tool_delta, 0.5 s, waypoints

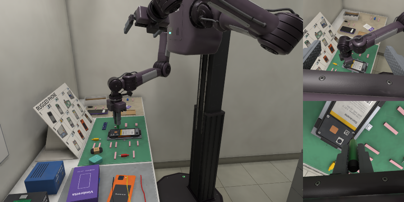R -185 461 950, 0 100 -1, 72 0 -69, 14. L -39 5 793, -42 45 79, 90 13 41, 110. Base. Camera 562, 0 34 94, 100 0 0

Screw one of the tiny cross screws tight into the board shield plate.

R500500493500501549486 L499500500500500500500 B500500500
